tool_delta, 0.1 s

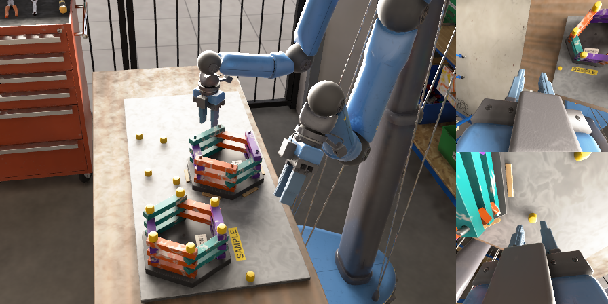R -21 1058 1501, 1 100 0, -83 1 56, 35. L 155 792 859, -33 84 -43, -19 39 90, 32. Base. Camera 2020, 3 62 78, 100 -4 0

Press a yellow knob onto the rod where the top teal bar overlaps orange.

R499501512500500500500 L500500500 B500500500
